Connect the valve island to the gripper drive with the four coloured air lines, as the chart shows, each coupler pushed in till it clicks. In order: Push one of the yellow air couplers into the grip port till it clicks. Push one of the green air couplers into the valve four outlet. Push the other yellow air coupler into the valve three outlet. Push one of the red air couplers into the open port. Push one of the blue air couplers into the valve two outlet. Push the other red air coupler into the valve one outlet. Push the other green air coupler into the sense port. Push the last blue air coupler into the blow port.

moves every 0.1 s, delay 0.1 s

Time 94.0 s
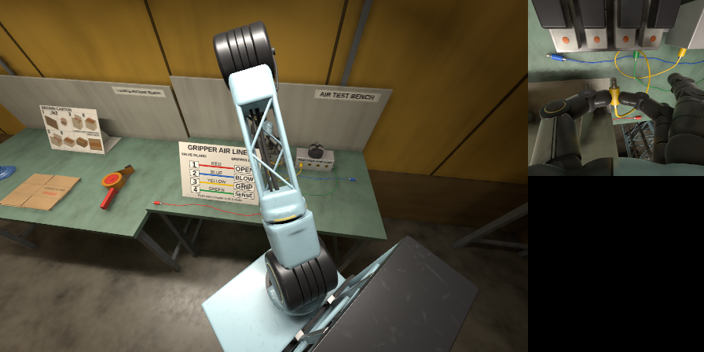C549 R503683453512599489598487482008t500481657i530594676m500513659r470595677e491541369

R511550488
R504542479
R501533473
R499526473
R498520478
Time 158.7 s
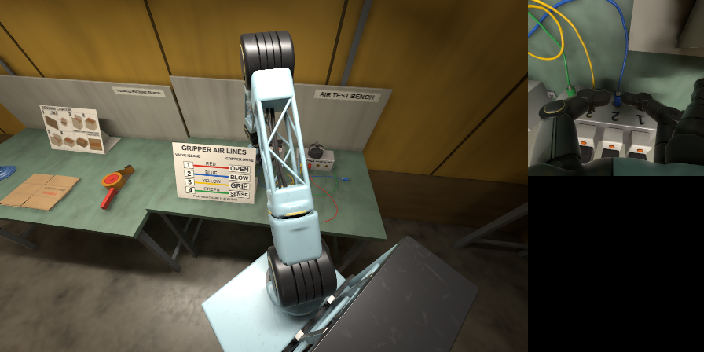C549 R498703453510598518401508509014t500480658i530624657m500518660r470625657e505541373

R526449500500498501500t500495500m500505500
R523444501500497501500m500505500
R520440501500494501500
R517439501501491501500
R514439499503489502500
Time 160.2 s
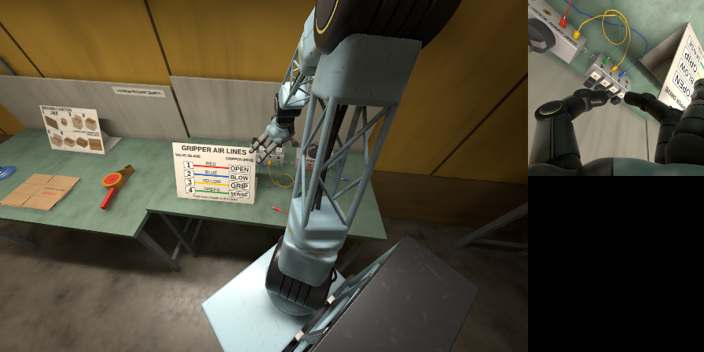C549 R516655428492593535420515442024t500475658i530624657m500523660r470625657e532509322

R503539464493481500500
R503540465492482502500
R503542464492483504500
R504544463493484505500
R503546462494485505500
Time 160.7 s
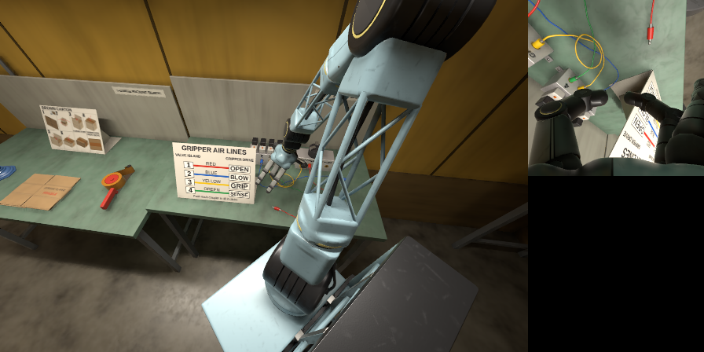C549 R518677408480596519444505417024t500475658i530624657m500523660r470625657e547514329

R503548462496487504500
R502550462498491503500e541530530
R502549466499495502500e529529533
R501546471500498501500
R500541480
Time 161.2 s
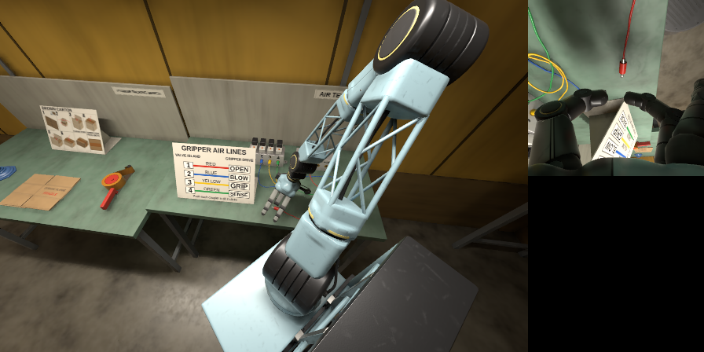C549 R518703388472595510460498408024t500475658i530624657m500523660r470625657e568529346

R500534488
R501524495
R500515499
R500507500
R500502500
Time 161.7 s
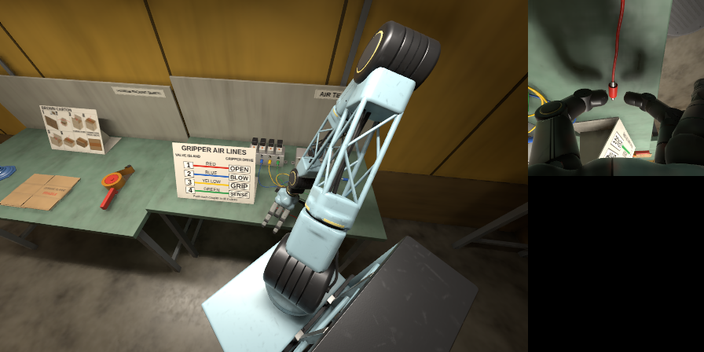C549 R519718383472595510460498408024t500475658i530625657m500523660r470625657e567540362

hold
hold
hold
R500501500
R500503501500499500500
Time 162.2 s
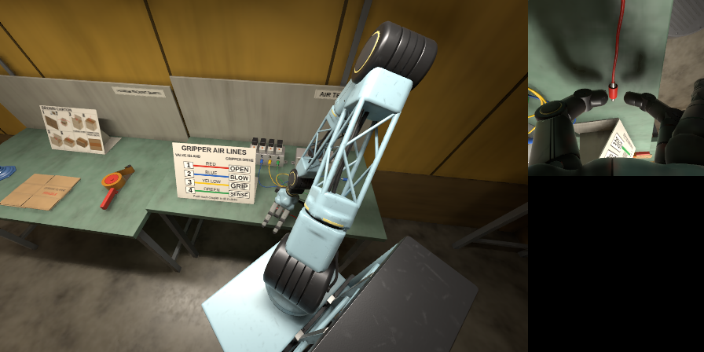C549 R519718383472596510460498408024t500475658i530625657m500523660r470625657e567540362

R500505502
R500505502500499500500
R500505501500499500500
R500505501500499500500
R500505501
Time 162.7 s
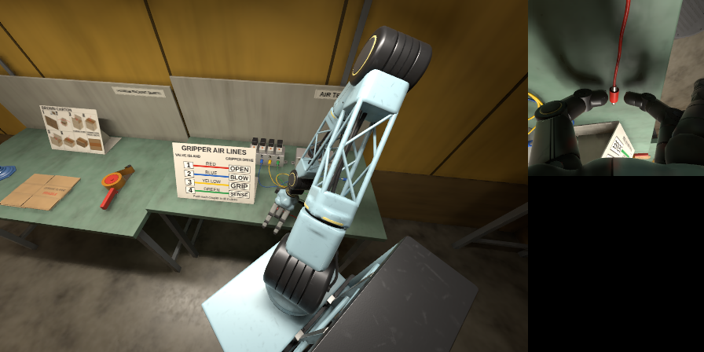C549 R519720384472595509462498407024t500475658i530625657m500523660r470625657e567542365

R500505500
R500504499
R500504500
R500504500
R500503500
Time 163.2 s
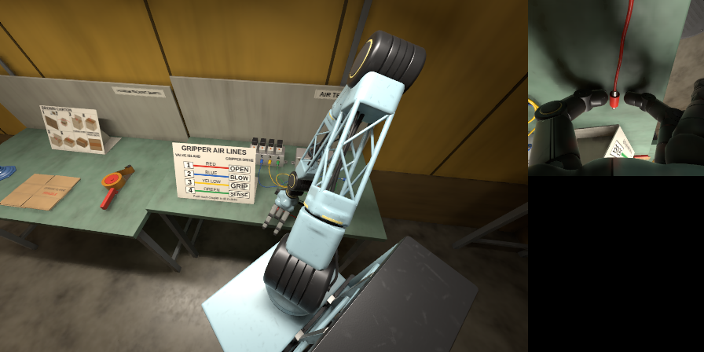C549 R519723384472595509462498407024t500475658i530625657m500523660r470625657e567545367

R500503500
R500505500t500499501
R500500500
hold
Rt500499502
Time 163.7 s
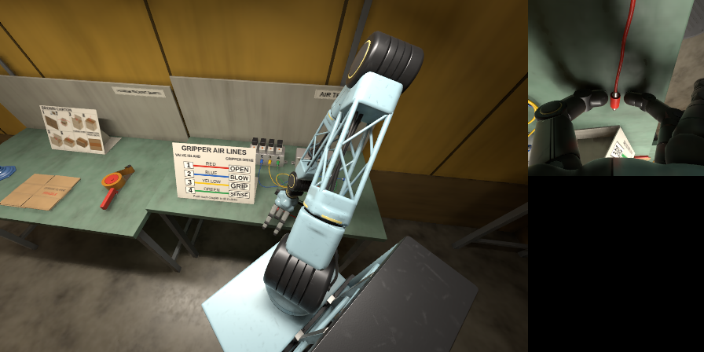C549 R519723384472596509462498407024t500475657i530625657m500523660r470625657e567545368

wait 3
Rt500501501m500498500
R499501499t500504500m500495500
hold
Rt500504500m500495500
R500500499m500495500
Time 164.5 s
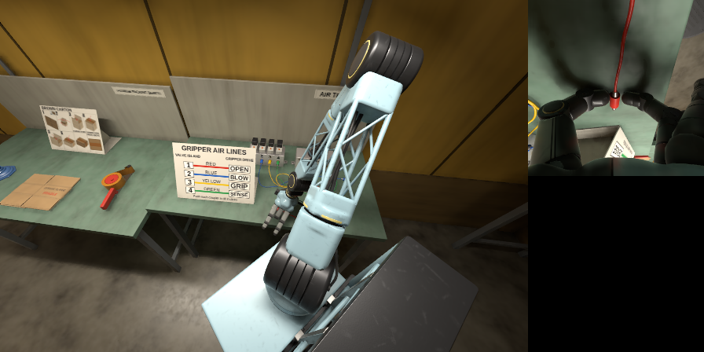C549 R519723384472595509462498407017t500478657i530625657m500519660r470625657e567545368

Rt500503500m500495500
Rt500498500m500499500
Rt500505497i500497503m500490494r500497503
Rt500511493i500494505m500480487r500494506
Rt500517490i500493506m500474482r500493506
Rt500515492i500492506m500478486r500492506
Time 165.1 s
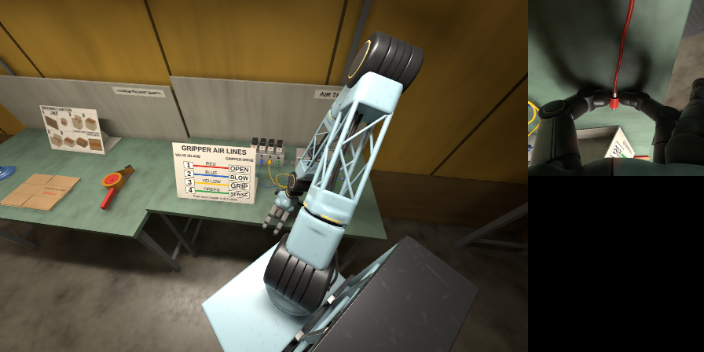C549 R519723384472595509462498407010t500480657i530622659m500513658r470622659e567545368

Rt500513494i500492506m500481490r500492506
Rt500509496i500492506m500486493r500492506
Rt500507497i500492505m500489495r500492505
Ri500492505m500488494r500492505
R500499500i500492505r500492505
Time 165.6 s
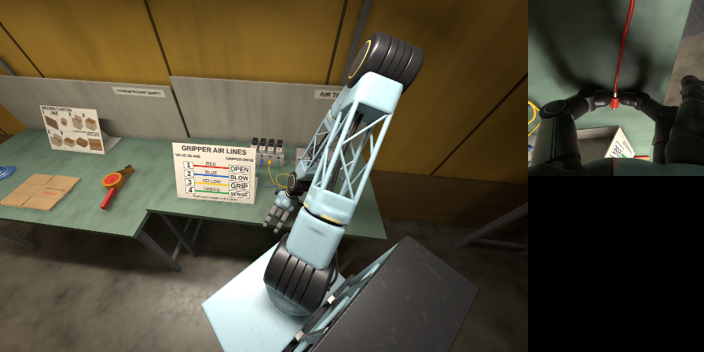C549 R519723384472595509462498407010t500481657i530610668m500514659r470610669e567545368

R500495500i500492505r500492505
R500489500i500492504r500493504
R502480503501502501500
R504475508502505501500
R507474514502510502500t500509496i500497501m500487493
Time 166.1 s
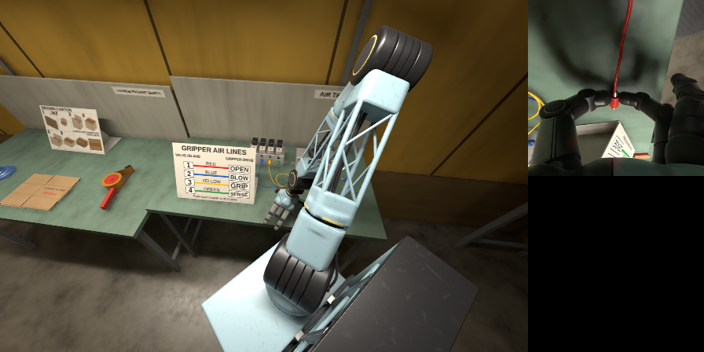C549 R519718385472595510461498408010t500481657i530598675m500514659r470599675e568541363

R509476521503515504500t500508496i500497501r500499500
R512477528503520504500t500509495m500485492
R514478533502522503500t500511494m500482490r500499500
R511482535501522500500t500513493m500480488r500497501
R510486534500523498500t500515492m500477486
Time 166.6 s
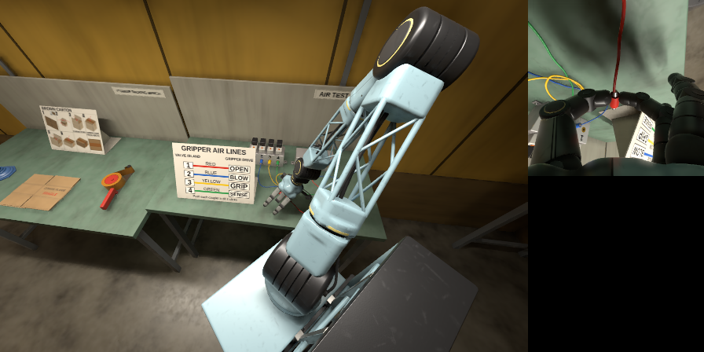C549 R524705398472593523436499424009t500481657i530594676m500514659r470597675e572533349

R505490529500520497500t500516490m500475483
R503493525500517497500t500517490m500474482
R502494522500516497500t500518490m500472482
R501495522499515498500
R499496523499514498500
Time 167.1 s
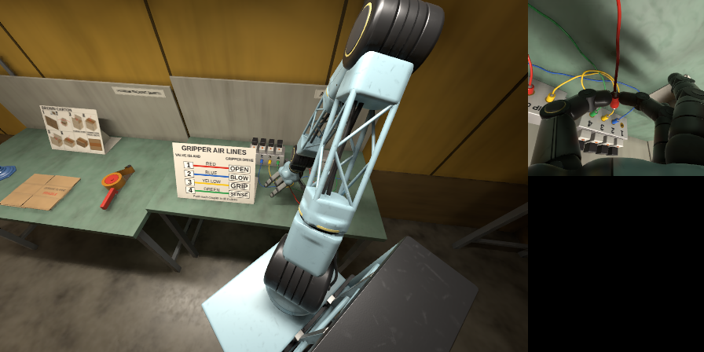C549 R528700414487595530411502454009t500482657i530594676m500514660r470595676e549527353

R499497524499513498500
R496498524497512498500
R493499524496511499500
R492500525496510499500
R491501524495510499500t500516490m500474483r500499500
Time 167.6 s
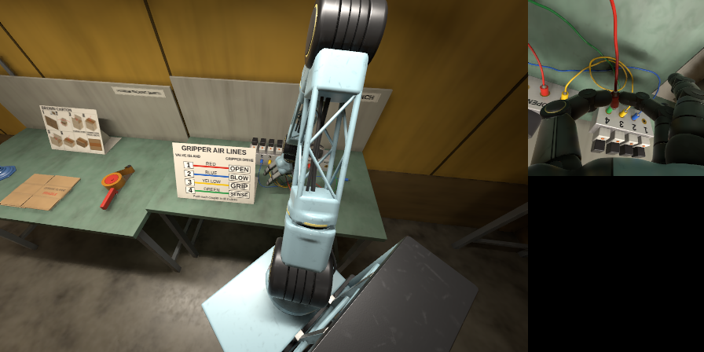C549 R527699426494596527403502474008t500482657i530594676m500514660r470595676e535527358

R486501525494510498500t500514492i500499501m500477486e463510516
R483502527493510497500t500512494i500498501m500481489r500498501e464513517
R480503528492509497500t500512493m500480488e467516519
R471506530491508497500t500509495i500498501m500485492r500498501e470521522
R462507531490506498500t500508496m500486493r500499500e469526524
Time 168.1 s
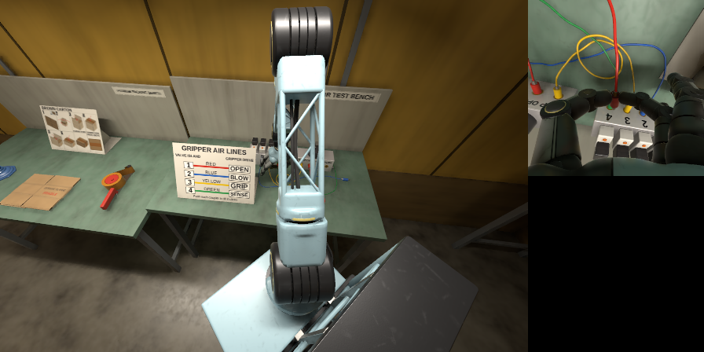C549 R518701442502599514400503493009t500482658i530593677m500514660r470593677e514536369

R454508528491504499500t500510495i500501500m500483491r500501500e469526522
R450507522493503500500t500508495m500486492
R451507514496504499500
R455509508498506498500t500510494i500501499m500483490r500501499
R463512503500506497500t500512493m500480488
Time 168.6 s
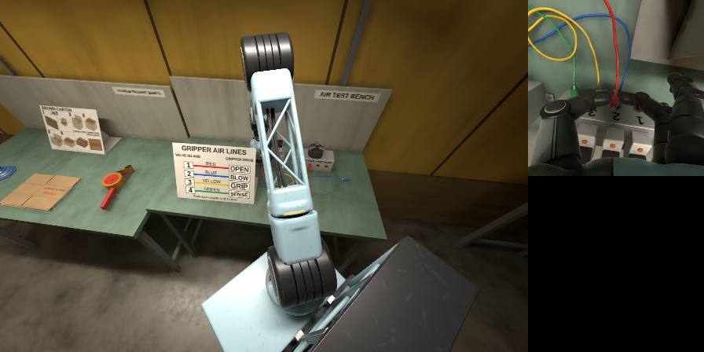C549 R495704452505600501400505501009t500481658i530594677m500514660r470594677e500546377

R474515501501505496500t500514492m500478486
R484514500502504497500t500516491m500475484
R492510499502502498500t500517489m500473481
R498505499t500518489m500472480
Rt500517490m500473482
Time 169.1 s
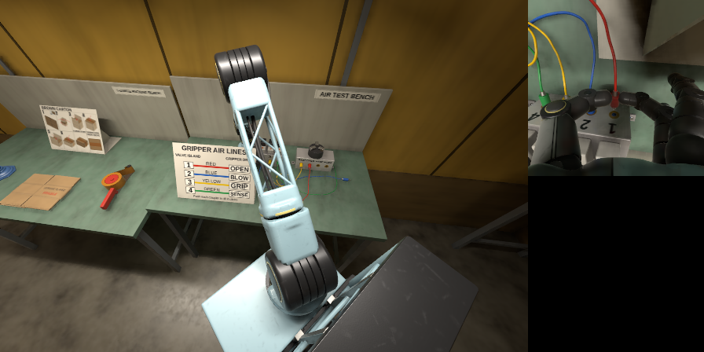C549 R483711453511599501401511510008t500482658i530594676m500513660r470594676e487553378

R500500500t500514492i500497501m500478486r500497502
Rt500510494i500494502m500483490r500494503
Rt500508495i500497502m500486492r500496502
Ri500501500r500500499
Rr500503499
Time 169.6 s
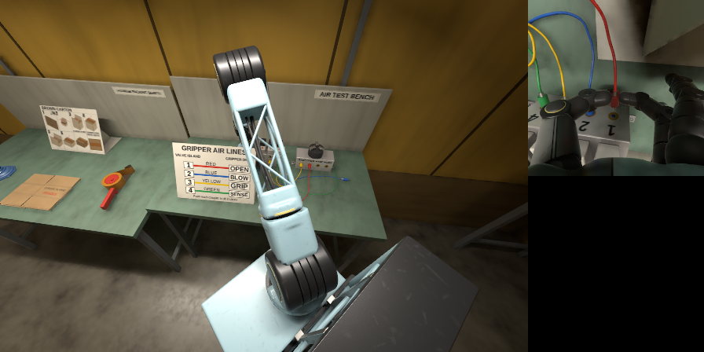C549 R482711453511599501401511509009t500481658i530591678m500514660r470590678e486553379

hold
Ri500502499r500502499
R500502502506500499500
R500505504513500497500
R499504504514500497500t500510495m500485491r500501500
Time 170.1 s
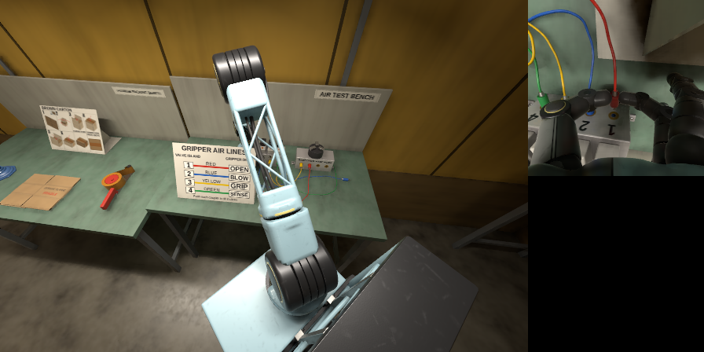C549 R482712454512599507401511510009t500481658i530593677m500514660r470593677e482553376

R499503505512499498500t500511494i500501500m500482489
R502502507509499499500t500513493m500479487r500501500
R501502506505500499500t500515492m500477485
R500501507504500499500t500512493i500498501m500481488r500498501
R500501507504500499500t500509495i500497501m500486492r500497501
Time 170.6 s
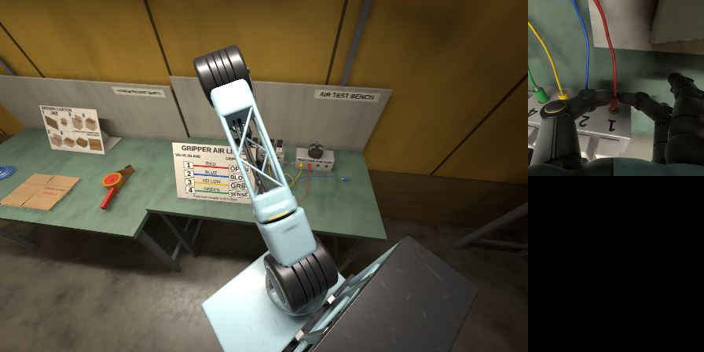C549 R483714457514596523401512511009t500482658i530595677m500514660r470594677e476553374

R502501507i500498500r500498500
R502500508i500500499r500500499
R501500509501500500500t500508496i500502499r500502499
R501499509t500510495m500483490
R501499509t500512493m500480488r500502500
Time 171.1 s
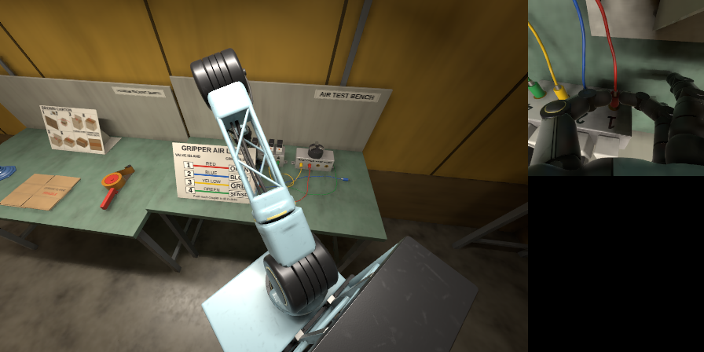C549 R483714461515595526402512512009t500481658i530593677m500514660r470593677e475555374

R501499511t500514492i500501500m500478486
R501499511t500516491m500475484
Rt500517489m500473481
Rt500518489m500472480
hold
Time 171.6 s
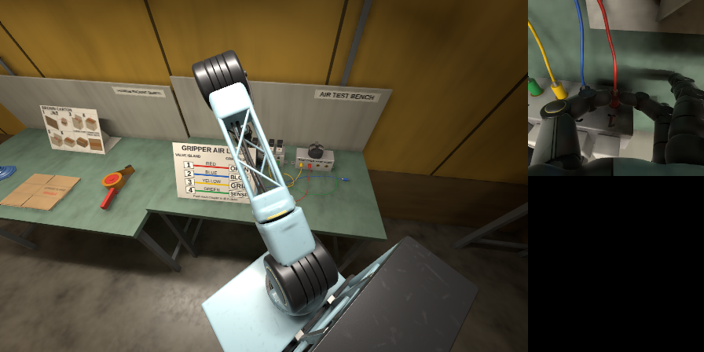C549 R484714463515595526402513512009t500482658i530595676m500514660r470595676e475556375

hold
R500498501
R499498497
hold
hold
R500499500500500500500
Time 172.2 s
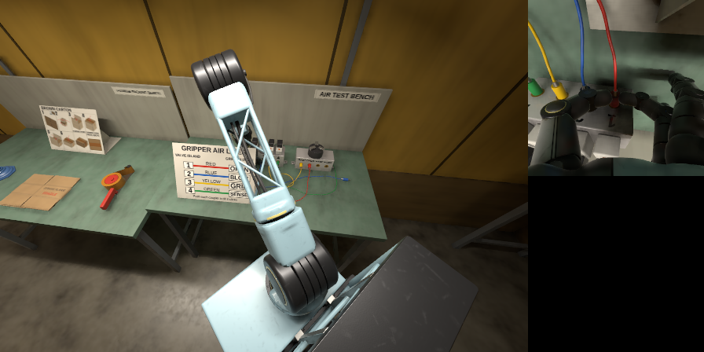C549 R483714462515595527402512512008t500482658i530595676m500514660r470595676e475555374

hold
hold
hold
R500500500
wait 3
Rt500517489m500473481
Rt500508495m500486492
Rt500499500m500499500
Rm500501500
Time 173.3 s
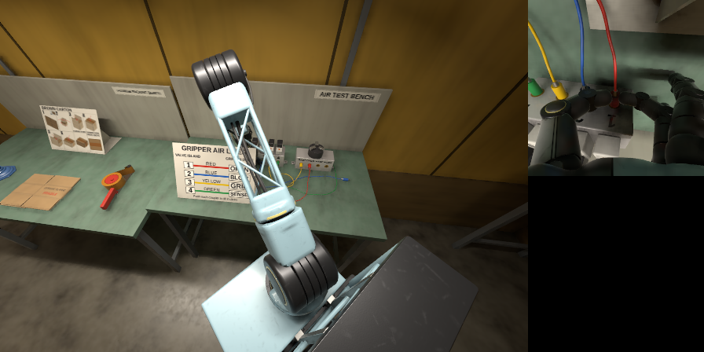C549 R484714463515595527401512512009t500482658i530595676m500514660r470595676e475555375

hold
Rt500499500
Rm500501500
Rt500498500
Rm500502499
R499497498499500500500t500498499m500501499
R498492494497500500500
R499486491493500501500t500500499i500510495m500501500r500510495
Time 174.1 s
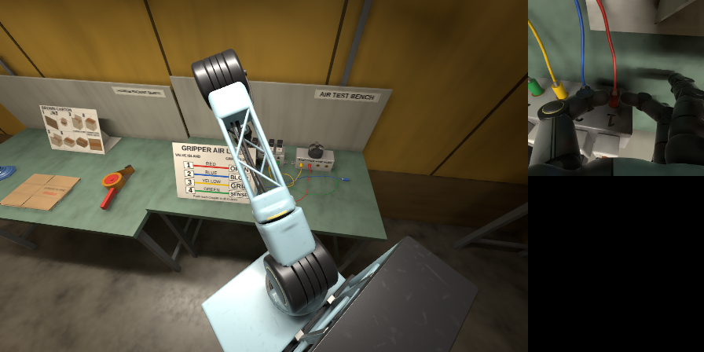C549 R483714462515595526402513512016t500478658i530595676m500517660r470595676e475555374

R501482489490500502500t500502500i500519490r500517491
R508483488488500502500i500519488r500519489
R517486489486500502500i500514490r500516489
R529490489488500502500r500512491
R539492488492501502500i500507494r500509492
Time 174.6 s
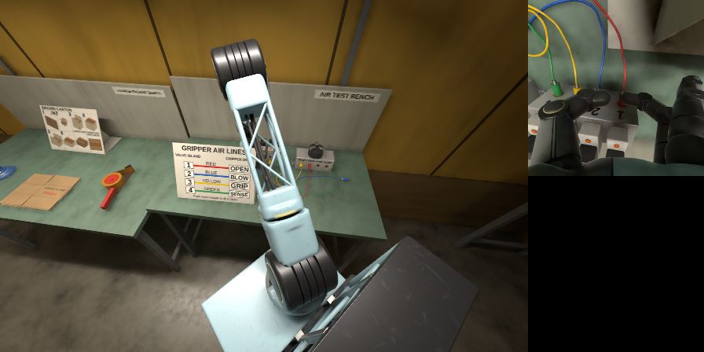C549 R490705455513599505401512509015t500480657i530613667m500518660r470618662e490548376

R546487487r500506495
R550480488500500500500m500501500r500503497
R546474490503502500500t500496500m500504500r500505496
R537468492505505502500t500493500i500506495m500508500r500503497
R528463494508509504500t500490501m500510500r500502498
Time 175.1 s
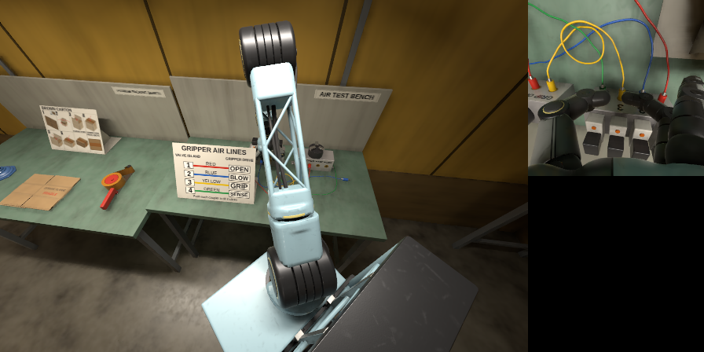C549 R513693450510599507401509513022t500477657i530615665m500522660r470624657e506537369

R525462496511514505500t500491501m500508500
R523462499512517507500t500494500i500506495
R522464501512519509500t500497500
R522470503510519509500
R519477505507518509500i500505496
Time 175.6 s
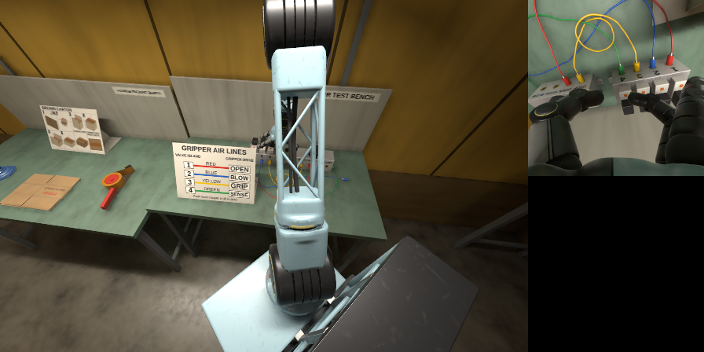C549 R525675450503597524409493540038t500468658i530618663m500529660r470625657e515525355

R516483507505518509500i500505496
R516487507505518509500i500505496
R515490507505520510500i500504496
R515491508504523512500
R515492508503525513500i500503497
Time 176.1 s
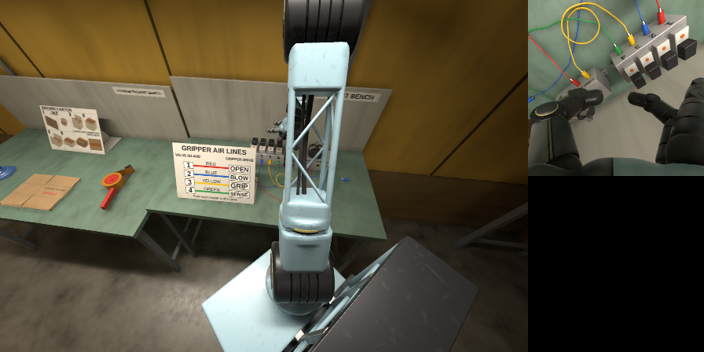C549 R533667454496594534433473569038t500468658i530622659m500529660r470625657e523521349

R515494507503526513500i500505496e508499498
R515495507503525514500e508500499
R515495507502525514500i500502498e510501500
R515496508502525514500e510501501
R514497507501525514500e509501502
